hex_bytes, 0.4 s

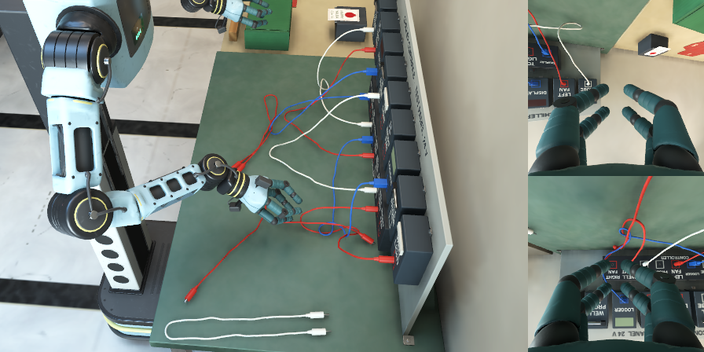R 62 991 736, 85 53 -6, 7 0 100, 12, tips 19 -14 131, 19 14 131, -19 14 131, -19 -14 131. L -4 884 1393, 89 38 25, -27 -1 96, 18, tips 18 18 131, 19 -17 131, -19 -17 131, -19 17 131. Base. Camera 1112, 0 76 65, 100 0 0

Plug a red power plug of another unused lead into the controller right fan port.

83487292B851804830E35800800800800800800800800800800800800800800800800800800D3D800800800800800800800800800800800800800800800
